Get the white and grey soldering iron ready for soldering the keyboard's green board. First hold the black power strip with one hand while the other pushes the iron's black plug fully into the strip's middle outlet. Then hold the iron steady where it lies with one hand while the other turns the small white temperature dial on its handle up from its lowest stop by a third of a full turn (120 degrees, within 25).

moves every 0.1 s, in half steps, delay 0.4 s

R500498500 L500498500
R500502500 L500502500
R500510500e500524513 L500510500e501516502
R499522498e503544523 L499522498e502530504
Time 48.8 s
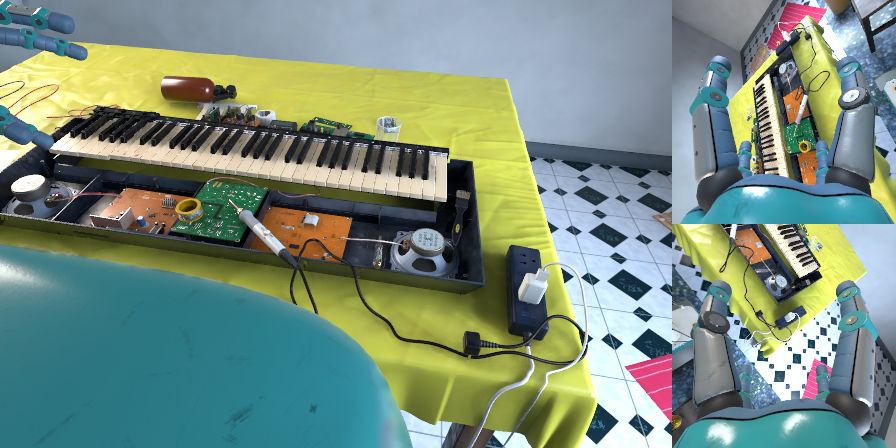C541 R573547300475562574597519517126t500427623i572500623m500572623r428500623e591569213 L432546351585551512507512401126t500573623i573500623m500427623r427500623e330559325

R500534500e503554523 L500536500e502542504
R500544500e500560518 L500544500e501548502
R500552500e496566518 L499550498e500552500
R500550500e496562515 L499550498e500552500
R500544500e498556514 L500546500e501548502
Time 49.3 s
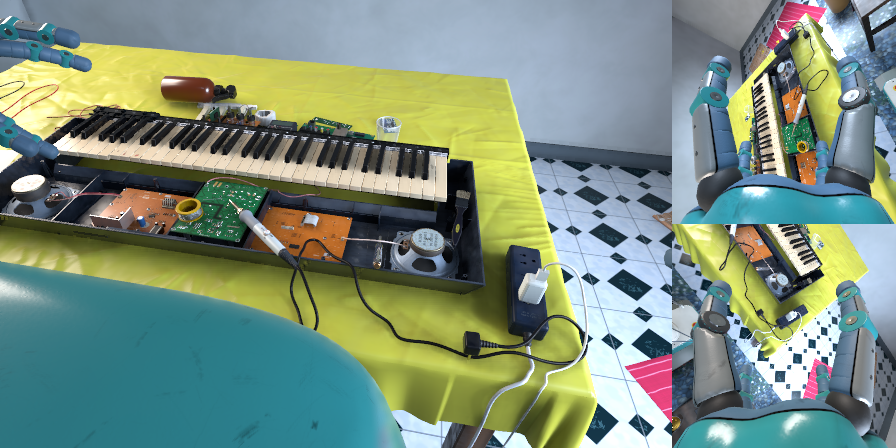C541 R573552300475562574597519517126t500427623i572500623m500572623r428500623e591577216 L432552352585551512507512401126t500573623i573500623m500427623r427500623e330565325

R499540498e499550512 L500542500e502546504
R499540498e499548512 L500538500e500544504
R499540498e501548511 L502538499e500542504
R500538500e502546513 L500538500e501544506
R500540500e502548513 L499540498e500546504
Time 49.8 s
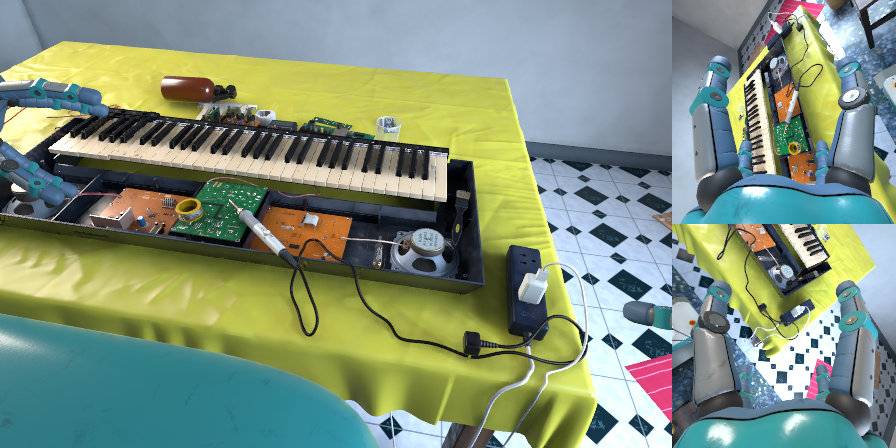C541 R573567300475562574597519517126t500427623i572500623m500572623r428500623e591594220 L432567352585551512507512401126t500573623i573500623m500427623r427500623e330579325

R500542500e500550513 L499542498e500546504
R499542498e500552513 L499542498e500548504
R499540498e501550515 L499540498e501546506
R499540498e501550515 L500540500e501546506
R499534498e504546516 L502534499e502542508
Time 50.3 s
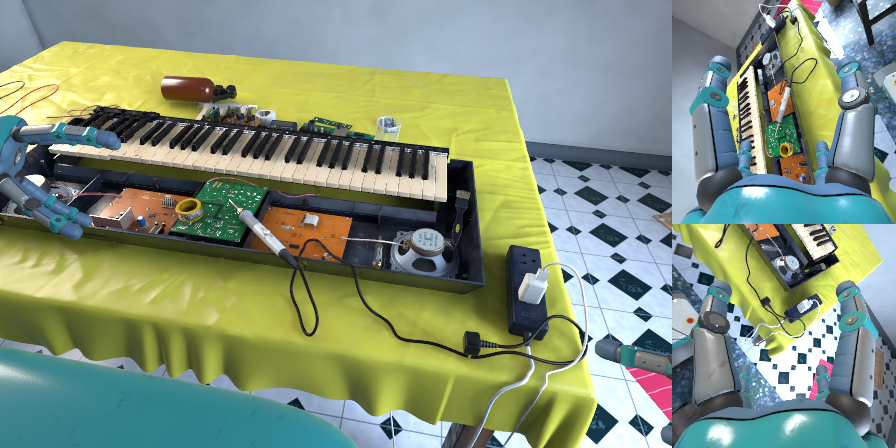C541 R573579300475562574597519517126t500427623i572500623m500572623r428500623e591608223 L432579352585551512507512401126t500573623i573500623m500427623r427500623e330592327

R499524498e506536517 L501522497e503534510
R499512498e506522517 L498510496e503520505
R501502497e501510511
hold
hold
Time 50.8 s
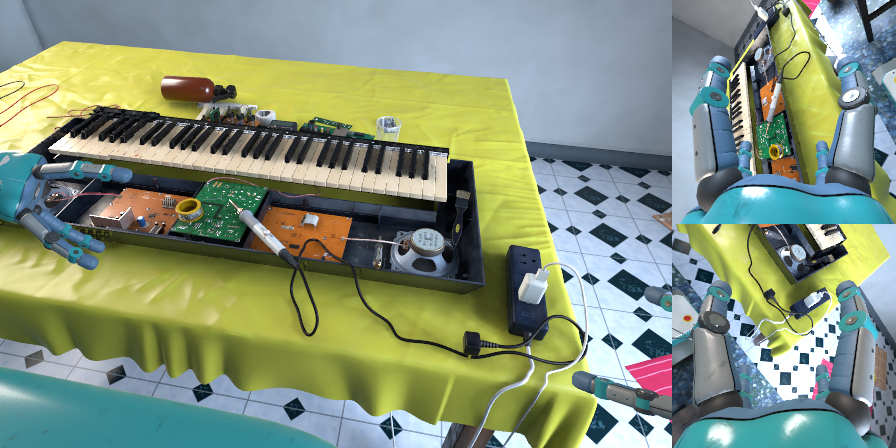C541 R573588300475562574597519517126t500427623i572500623m500572623r428500623e591620228 L432588352585551512507512401126t500573623i573500623m500427623r427500623e330603329

hold
hold
R486502530t500507500i493500500m500493500r507500500e505480488 L519502497491494496500t500492500i492500500m500508500r508500500
R472506564t500512500i488500500m500488500r512500500e515464495 L538506494480490492500t500488500i488500500m500512500r512500500
R460510585t500511500i489500500m500489500r511500500e523460520 L551510494472486489500t500489500i489500500m500511500r511500500
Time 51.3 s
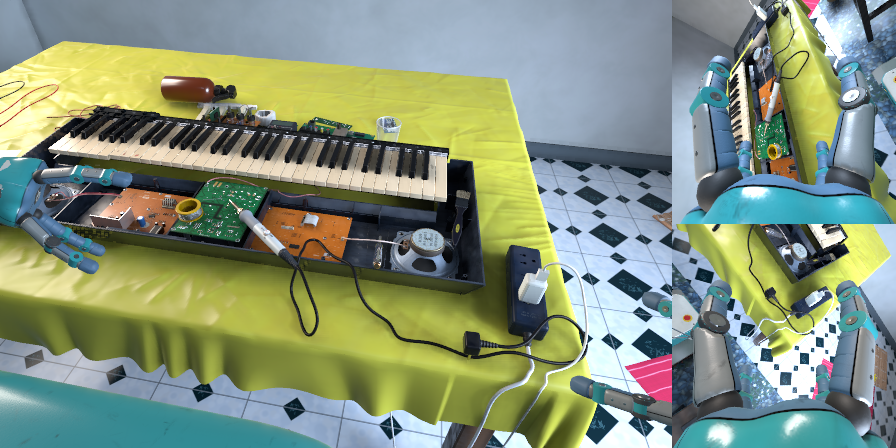C541 R573589299475562574597519517126t500427623i572500623m500572623r428500623e592621229 L432588351585551512507512401126t500573623i573500623m500427623r427500623e330604329

R454512595t500509499i490500499m500490499r510500499e528456537 L560512494465484489500t500491499i489500499m500511499r511500499
R448512598500496500500t500506500i490500500m500490500r510500500 L566514493463484489500t500494500i489500500m500511500r511500500
R444512593498492501500t500505500i489500500m500489500r511500500 L568514493463484489500t500495500i489500500m500511500r511500500
R430516583496480502500t500505500i488500500m500488500r512500500 L572514491462484490500t500495500i488500500m500512500r512500500
R417522567492468502500t500506500i489500500m500489500r511500500e519438569 L572514491461486493500t500494500i488500500m500512500r512500500
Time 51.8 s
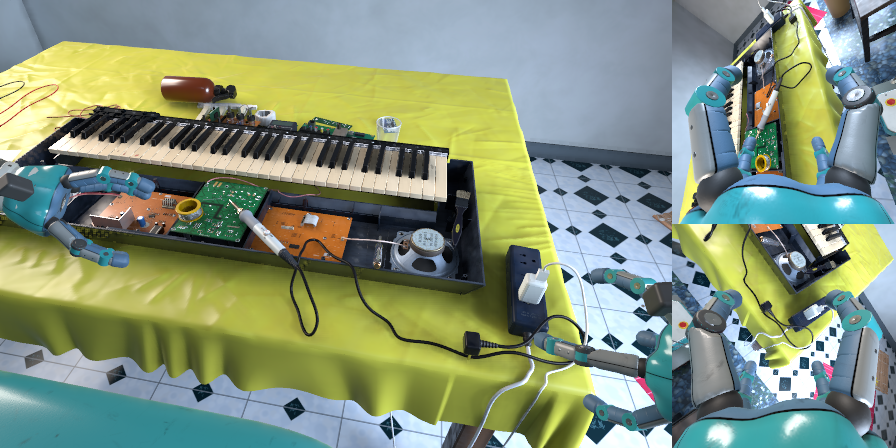C541 R564591319474563574597519518104t500441623i558500623m500558623r442500623e597612232 L444591350588546511518488402103t500558623i558500623m500442623r442500623e336606335

R422524546488464499500t500508500i489500500m500489500r511500500e512440568 L565512492466488495500t500492500i488500500m500512500r512500500
R429524533487464496500t500508500i488500500m500488500r512500500e507438563 L557512494470488497500t500491500i488500500m500512500r512500500
R438520529486466494500t500509500i488500500m500488500r512500500e502448571 L553510494472490498500t500491500i488500500m500512500r512500500
R454504525486470489500t500508500i495500500m500495500r505500500e498472580 L551510494475492499500t500492500i488500500m500512500r512500500
R466488522485472488500t500511500i495500500m500495500r505500500e491498592 L551508494477492498500t500488500i488500500m500512500r512500500
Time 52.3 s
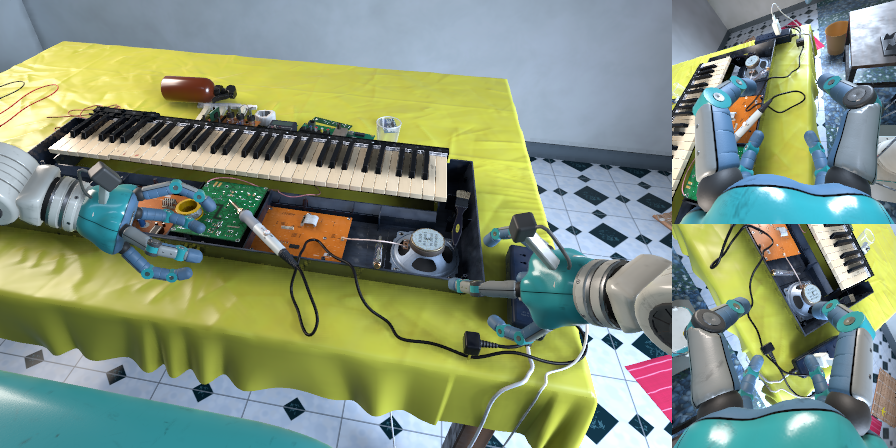C541 R546597337460567562591521536081t500449623i544500623m500544623r456500623e603594249 L462595348590543507528457414080t500551623i543500623m500457623r457500623e353611345

R470482520484474486500t500507500i496500499m500496499r504500499e481510604 L550508493478492500500t500488500i487500500m500513500r513500500
R480486519480474479500t500513497i478500493m500478493r522500493e475502602 L559512493474490502500t500488500i487500500m500513500r513500500
R496494513473474469500t500505500i499500500m500499500r501500500e474476590 L574514492468488503500t500487500i487500500m500513500r513500500
R519514502471480461500t500511497i487500496m500487496r513500496e475468566 L582514490469488505500t500488500i488500500m500512500r512500500
R540536491472488458500t500499502i509500503m500509503r491500503e485482537 L582516490471490505500t500487499i493500499m500507499r507500499
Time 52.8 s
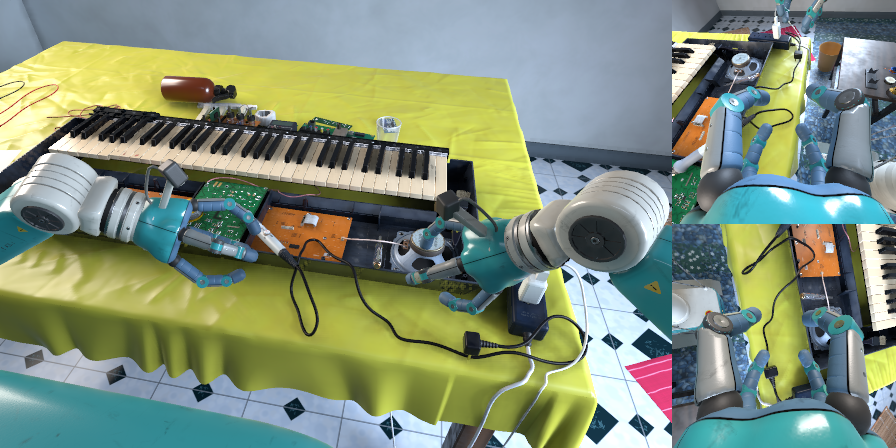C541 R534598343454580539580519556057t500463623i533500623m500533623r467500623e601588273 L476598347590544504534438430047t500535623i526500624m500474624r474500624e368614349

R554558482473496460500t500498501e496496511 L578514490476490505500t500487500i495500499m500505499r505500499
R557570476477502463500e504494491 L572514491482492505500t500493497i488500494m500512494r512500494
R549566473484506468500e507494483 L563510491490496503500t500499500i498500500m500502500r502500500
R541556475487508475500i502500500m500502500r498500500e507496483 L554508491t500496499i495500498m500505498r505500498
R526534485493508486500e505500488 L533506495500498500500t500485492i481500487m500520486r519500487
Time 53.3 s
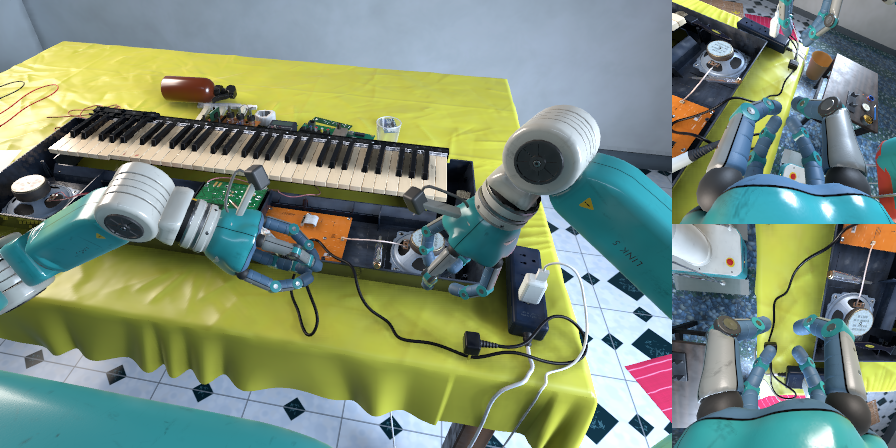C541 R543609342484598507577507563046t500469623i529500623m500529623r471500623e596583288 L500604345587549500544422455012t500514623i511500623m500489623r489500623e391616351

R508510494e502496495 Lt500497501i502500501m500498501r498500501
R499498498e498496501 L500496500t500498499i495500497m500507497r505500497
R499496498 Lt500503502i504500502m500497501r496500502
R501500497500500500500 Lt500501501m500498501
R504512498500502500500
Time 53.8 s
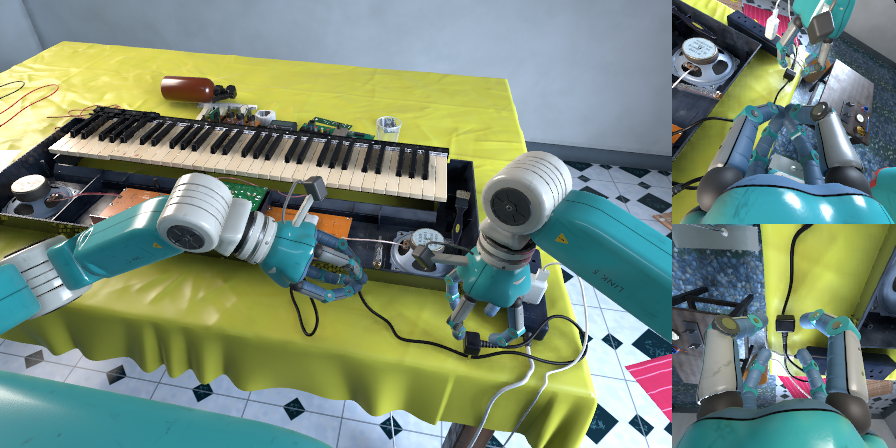C541 R551619338500600500581500559050t500468623i531500623m500531623r469500623e597582285 L510606344586550500546421458002t500508621i506500621m500493622r494500621e401615350

R506528499500504500500 Li502500501r498500501
R506536499500504500500
R504536498
R501530497
R501526497
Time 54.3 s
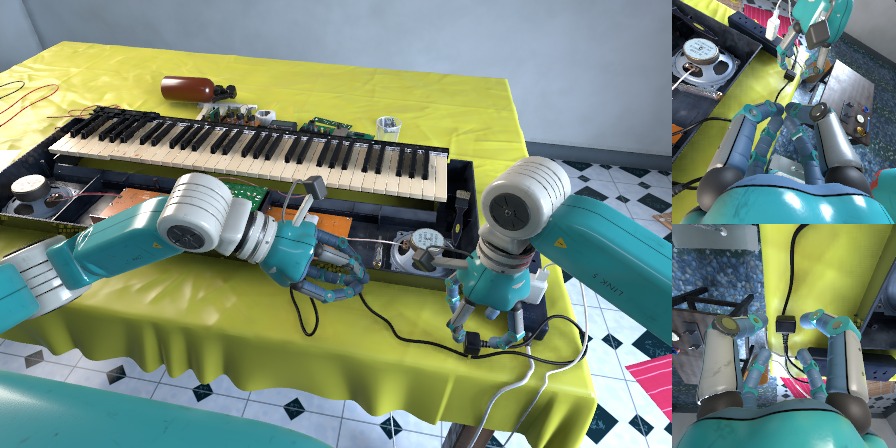C541 R552622338500600500582500558050t500468623i532500623m500532623r468500623e598583284 L509606344587550500546421458007t500511623i509500623m500490623r491500623e401615350

R499514498
hold
hold
R500498500t500505500i495500500m500495500r505500500
hold
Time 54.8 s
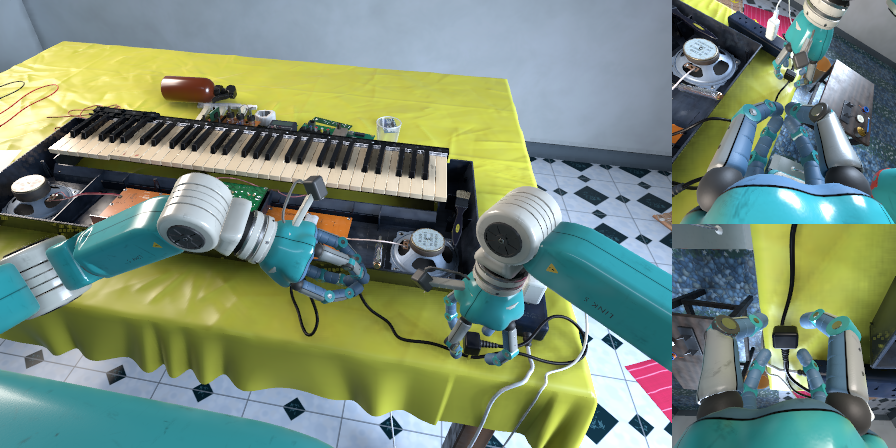C541 R553631338500600500582500557050t500468623i532500623m500532623r468500623e598587283 L509606344587550500546421458007t500511623i510500623m500490623r490500623e401615350

Rt500505500i495500500m500495500r505500500
Rt500505500i495500500m500495500r505500500
Rt500505500i495500500m500495500r505500500
Rt500505500i495500500m500495500r505500500
Rt500505500i495500500m500495500r505500500
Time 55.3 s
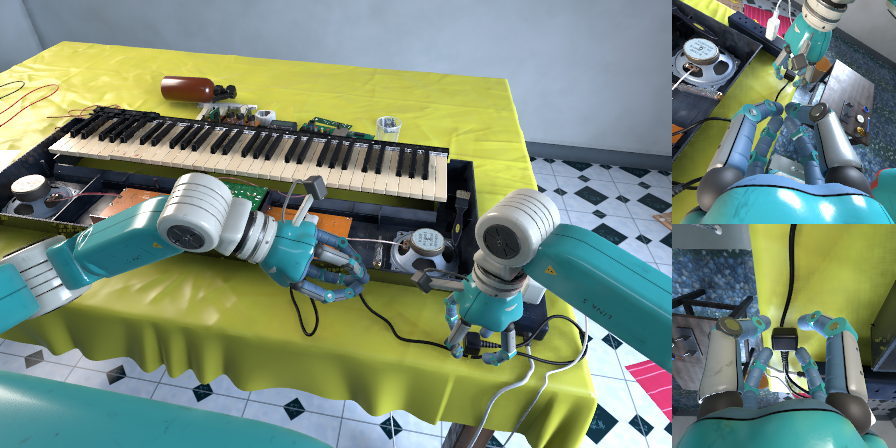C541 R553631338500600500582500557040t500474623i527500623m500527623r473500623e598587283 L509606344587550500546421458007t500511623i510500623m500490623r490500623e401615350

Rt500501500i497500500m500499500r501500500
Rt500504498i493500497m500493497r507500497
Rt500508496i487500494m500487494r513500494
Rt500512494i483500491m500482491r518500491
Ri484500492m500483492r517500492
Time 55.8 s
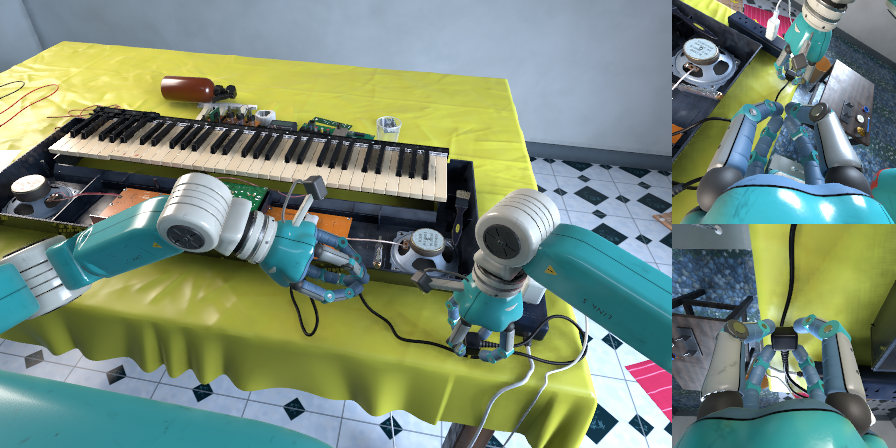C541 R553631338500600500582500557032t500478624i523500624m500524624r477500624e598587283 L509606344587550500546421458007t500511623i510500623m500490623r490500623e401615350

hold
Rt500509496
Ri485500493
hold
hold
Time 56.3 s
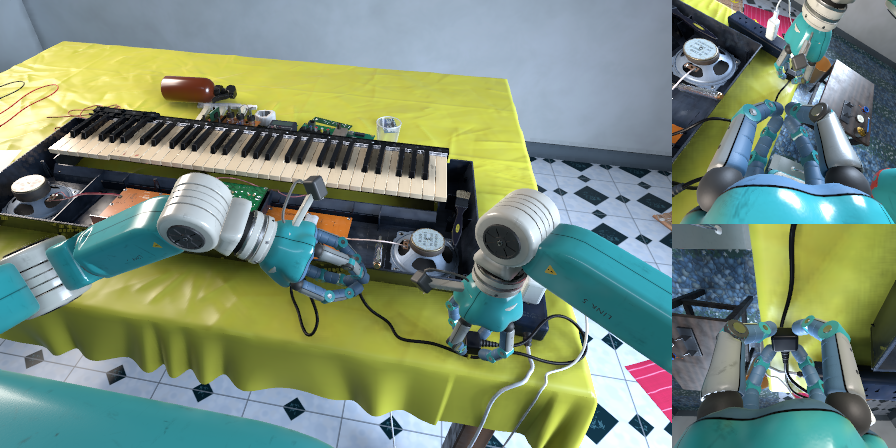C541 R553631338500600500582500557028t500480622i521500622m500522623r478500623e598587283 L509606344587550500546421458007t500511623i510500623m500490623r490500623e401615350

hold
hold
R499494498
hold
hold
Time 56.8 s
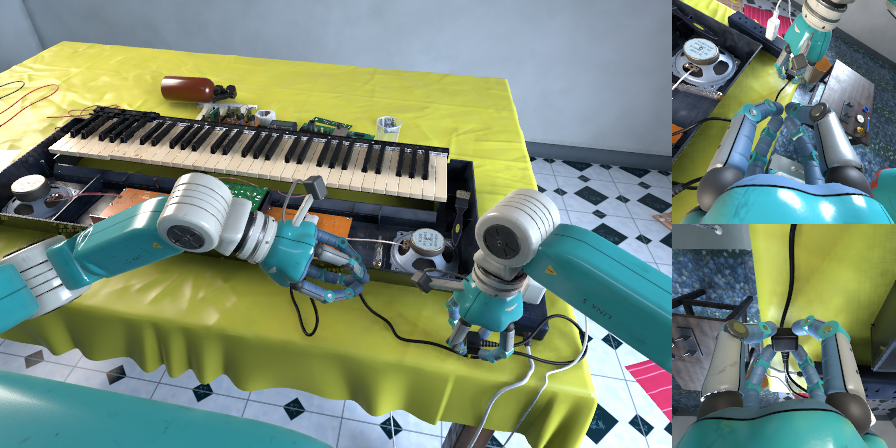C541 R553631338500600500582500557028t500480622i521500622m500522623r478500623e598587283 L509606344587550500546421458007t500511623i510500623m500490623r490500623e401615350

hold
R495466498
R489434501
R489412505
R488404508e490448521
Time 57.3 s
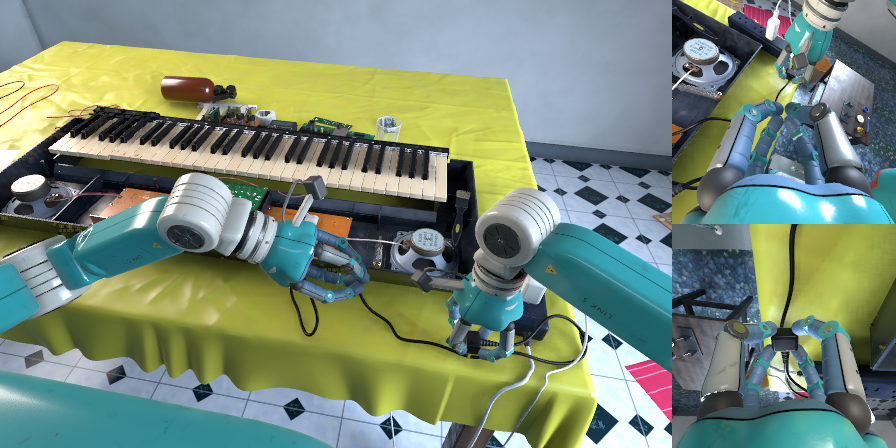C541 R553630338500600500582500557028t500480622i521500622m500522623r478500623e598586283 L509606344587550500546421458007t500511623i510500623m500490623r490500623e401615350

R490398512e487424518 Le501500502
R493396513e481420516
R497398517e479426515
R505406527e476430514
R517422547499502498500e471438522
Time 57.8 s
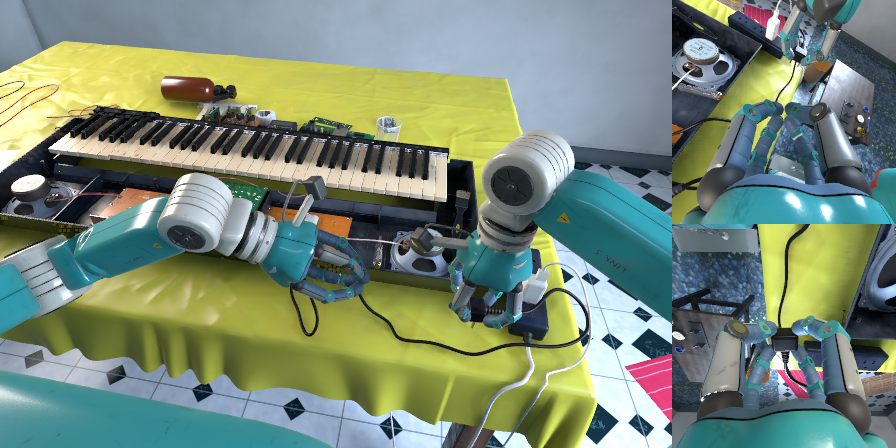C541 R550608340500600500582500557028t500480622i521500622m500522623r478500623e595574288 L509606344587550500546421458007t500511623i510500623m500490623r490500623e401615350

R529442566499506498500e466450531
R540466579502506499500e466466535
R549484583502506499500e466480539
R557496581502508499500e468494543
R562508570502508499500
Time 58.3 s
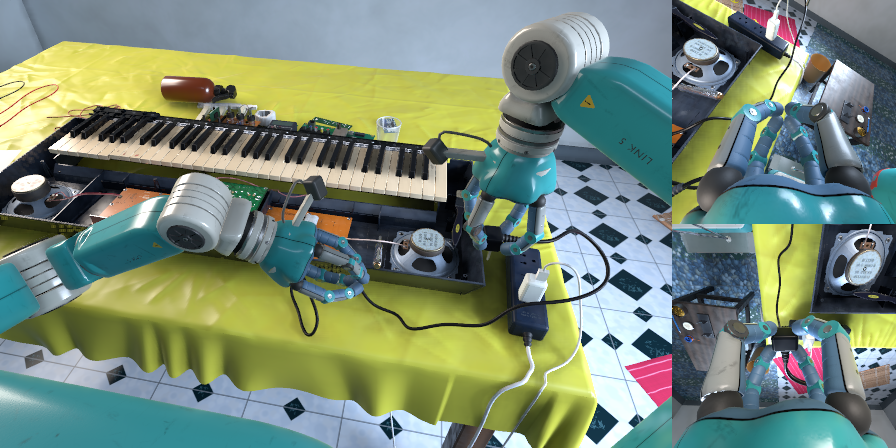C541 R554584353499600499584501555028t500480622i521500622m500522623r478500623e588556293 L509606344587550500546421458007t500511623i510500623m500490623r490500623e401615350

R569528544
R573544519i485501493m499484492r517501492
R564544503i485501493m499484492r517501492
R550538497i485501493m499484492r517501492
R527522495i485501493m499484493r517501492
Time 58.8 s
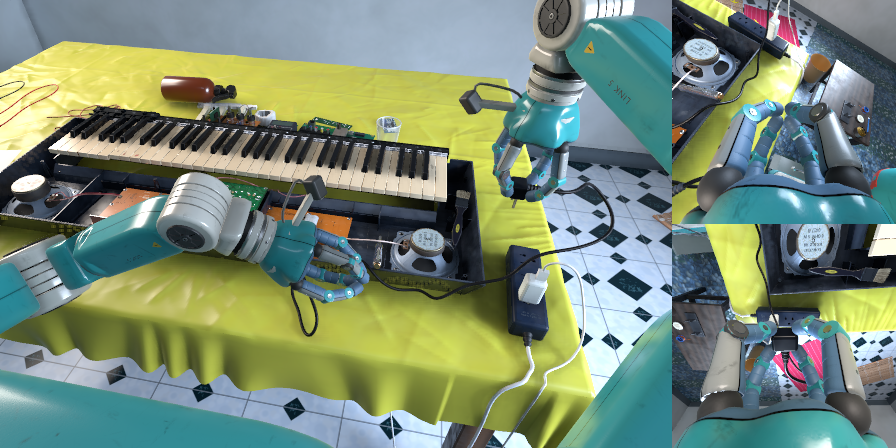C541 R571588370499600499586501550028t500480622i521500622m500522623r478500623e581556303 L509606344587550500546421458007t500511623i510500623m500490623r490500623e401615350

R509504495i485501493m499484493r517501492
R499496498i485501493m499484493r517501492
Ri485501493m498484493r517501492
Ri485501494m498484493r517501493
Ri485502494m498484493r517502492
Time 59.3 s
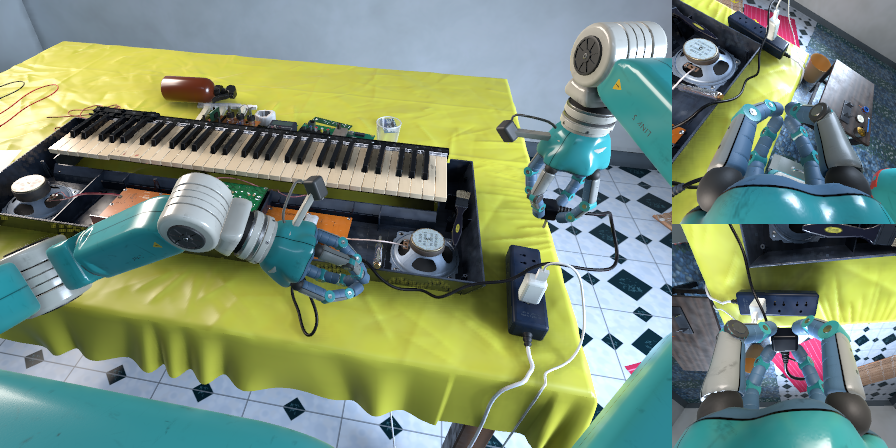C541 R580595370499600500586501550028t500480622i521500622m500522622r478500623e584560301 L509606344587550500546421458007t500511623i510500623m500490623r490500623e401615350

R499496498i485502494m498484493r517502492
R500510496i485502493m498484493r517502492
R503542492i485502493m498484493r517502492
R504568487500502500500i485502493m498484493r517502492
R504578487i485502493m498484492r517502492
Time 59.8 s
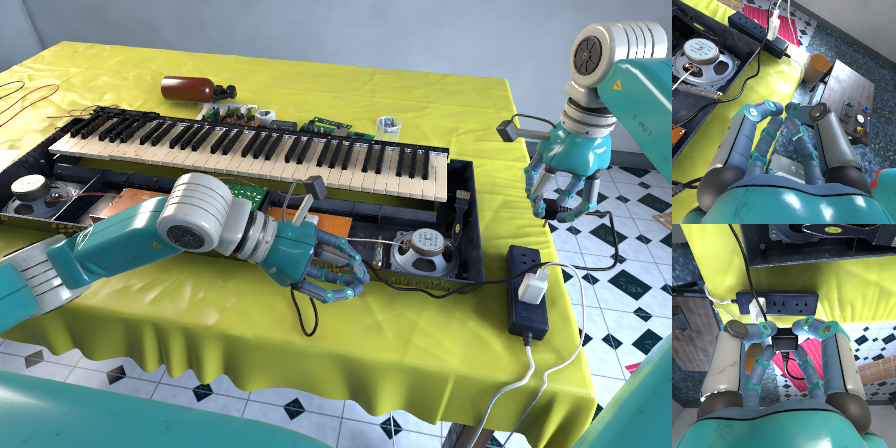C541 R580595370500600500586500550028t500480622i521500623m500522623r478500623e584560301 L509606344587550500546421458007t500511623i510500623m500490623r490500623e401615350

R500572487i485502493m498484492r517502492
R499560489i485502493m498484493r517502492
R500538491i485502493m498484493r517502492
R499516494
hold
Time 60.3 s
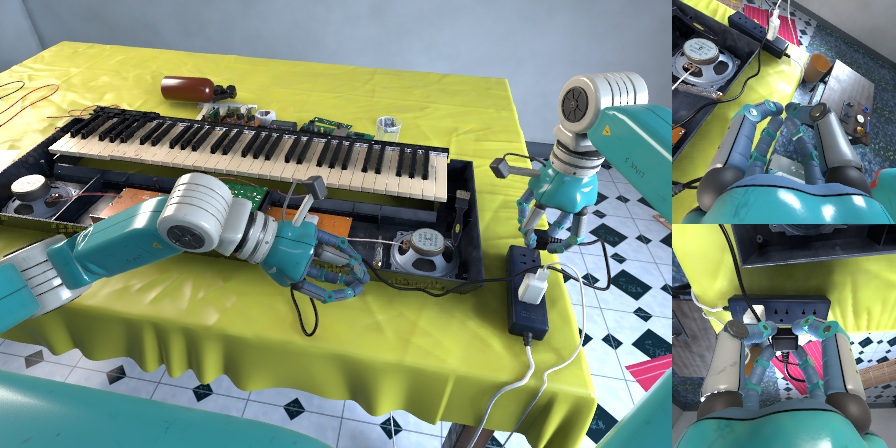C541 R581612368500600500587500549028t500480622i521500622m500522622r478500623e589567297 L509606344587550500546421458007t500511623i510500623m500490623r490500623e401615350

hold
hold
hold
hold
R499500498
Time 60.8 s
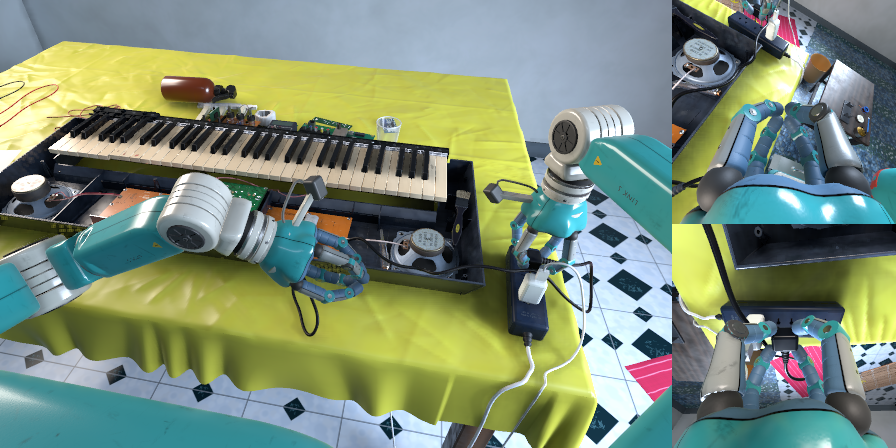C541 R581618367500600500587500549028t500480622i521500622m500522622r478500622e590569296 L509606344587550500545421458007t500511623i510500623m500490623r490500623e401615350

R499504498
R501508497
R501508497
R503508496
R501510497
R501510497
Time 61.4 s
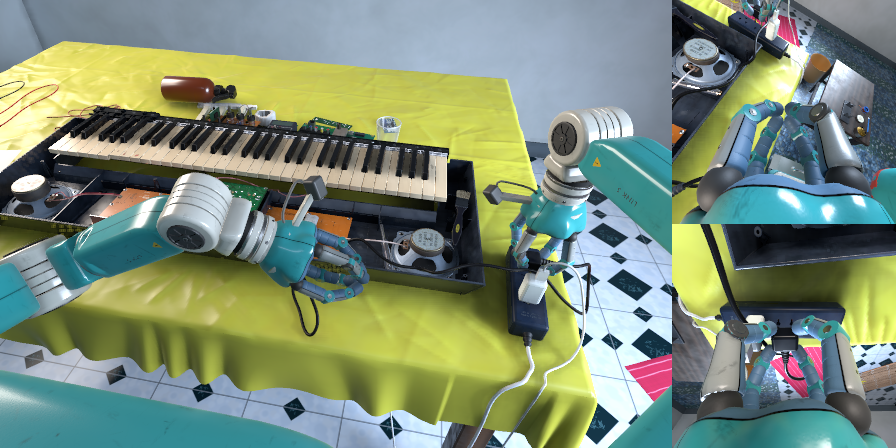C541 R581619367500600500587500549028t500480622i521500622m500522622r478500622e590569296 L509606344587550500546421458007t500511623i510500623m500490623r490500623e401615350

R501512497
R501514497
R500516496
R500514496
R501510497
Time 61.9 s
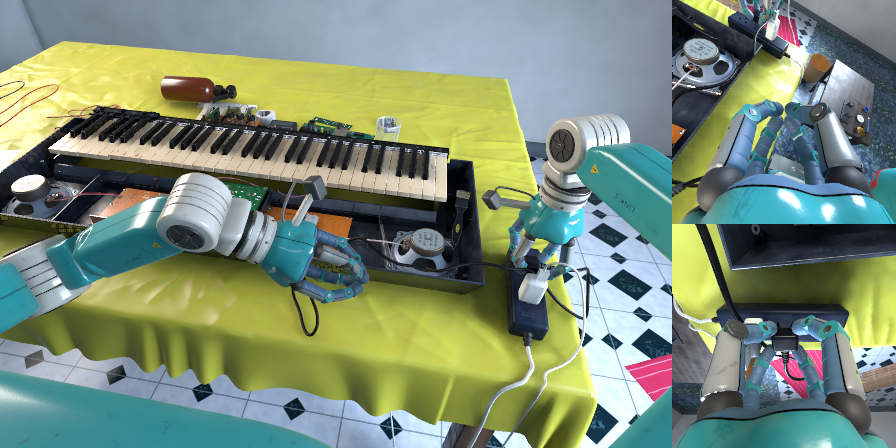C541 R581622367500600500587500549028t500480622i521500622m500522622r478500622e590570296 L509606344587550500545421458007t500511623i510500623m500490623r490500623e401615350

Rt500510496r516500494
hold
hold
R491502491500508500500 L513504498
R480498483500518500500 L523510497
R472498476500524500500e506488486 L530512494
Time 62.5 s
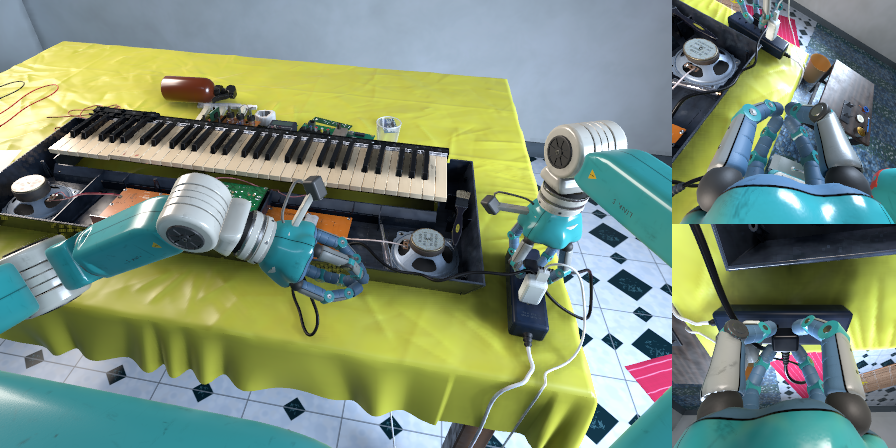C541 R581623367500600500587500549028t500480622i521500622m500522622r479500622e590571296 L509606344587550500545421458007t500511623i510500623m500490623r490500623e401615350

R470496472500530500500 L535512494
R471496474500532500500 L540516495
R474498475502532499500 L542518494
R471498474502530499500 L541518493
R473496473500530500500 L542518494
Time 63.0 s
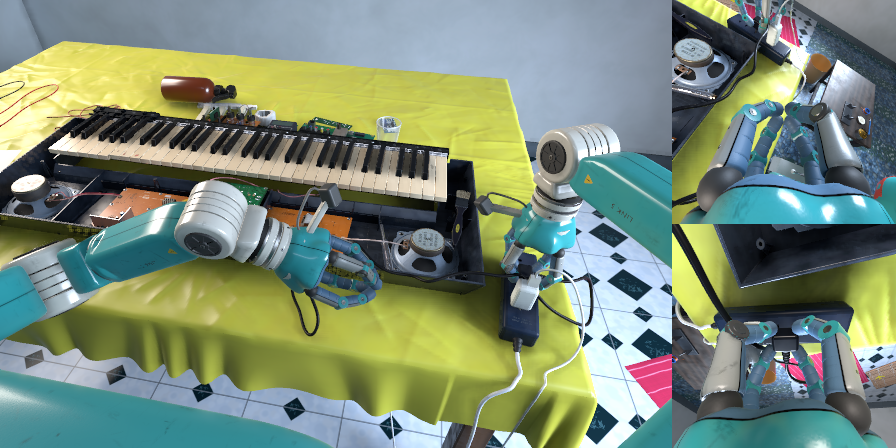C541 R576623363500600499594500533028t500481622i521500622m500522622r478500623e592569293 L516609343587550500546421458007t500511623i510500623m500490623r490500623e406616349

R475496472500532500500 L542518494
R475498472500532500500 L538516494
R475496472500530500500 L533512495
R474496475500528500500 L531512495
R475498481500526500500 L529512495
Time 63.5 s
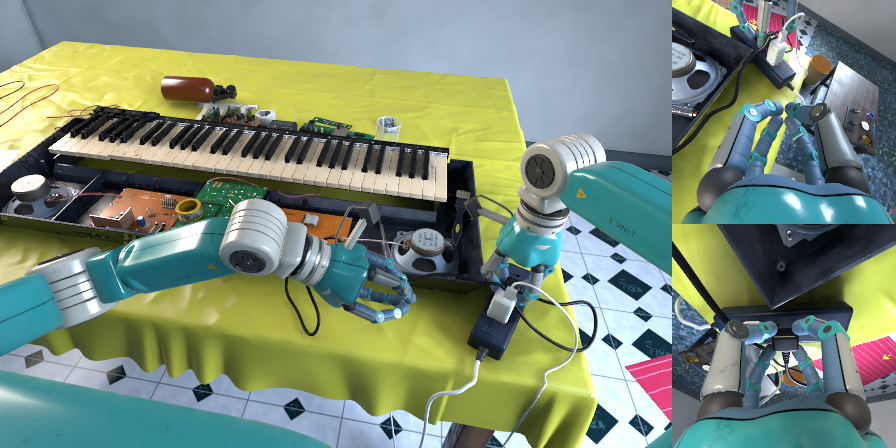C541 R568623355500600500600500501028t500481622i521500622m500522622r478500623e594567289 L529616342587550500546421458007t500511623i510500623m500490623r490500623e415616345

R479498486500522500500 L523510497
R487498493500512500500 L513504498
hold
hold
hold
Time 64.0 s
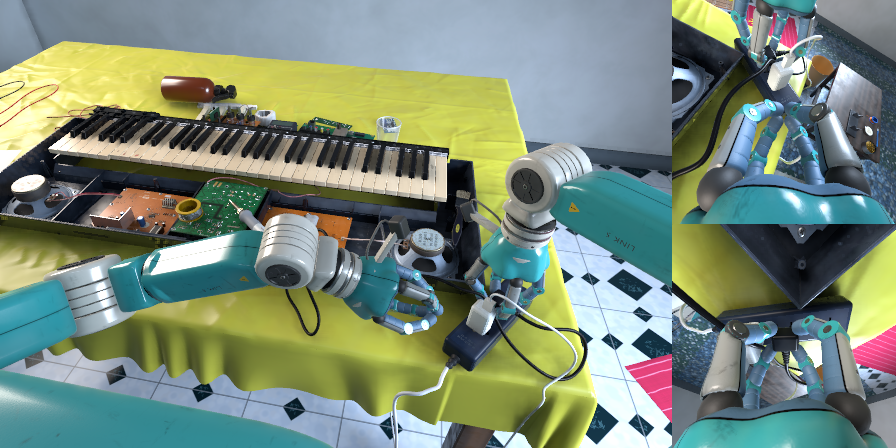C541 R562623350500600500598500478028t500481622i521500622m500522622r478500623e594566286 L536619341587550500546421458007t500511623i510500623m500490623r490500623e421616343

hold
hold
L499494498
hold
hold
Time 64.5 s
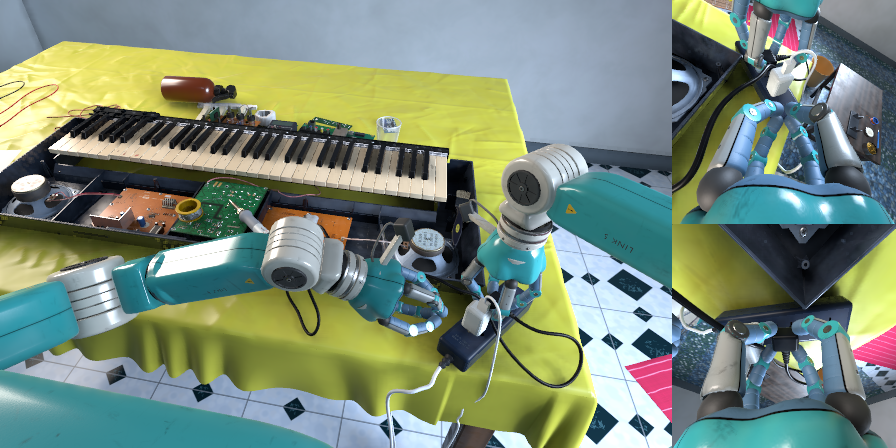C541 R562623350500600500598500478028t500481622i521500622m500522622r478500623e594566286 L536619341587550500546421458007t500511623i510500623m500490623r490500623e422616342

hold
hold
hold
hold
hold
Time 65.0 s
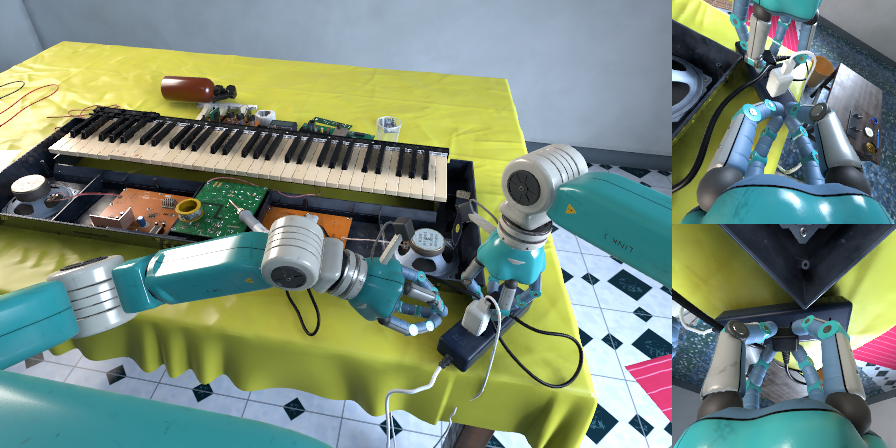C541 R562623350500600500598500478028t500481622i521500622m500522622r478500623e594566286 L536619341587550500546421458007t500511623i510500623m500490623r490500623e422616342

hold
hold
hold
hold
hold
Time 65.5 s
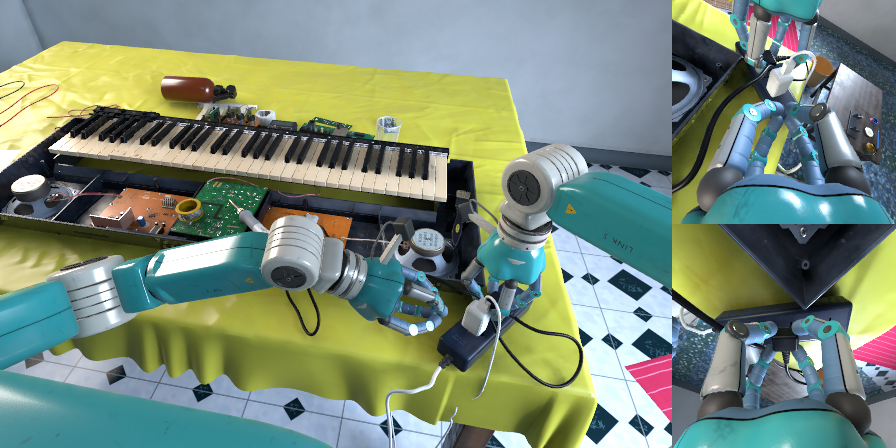C541 R562623350500600500598500478028t500481622i521500622m500522622r478500623e594566286 L536619341587550500546421458007t500511623i510500623m500490623r490500623e422616342

hold
hold
hold
hold
hold
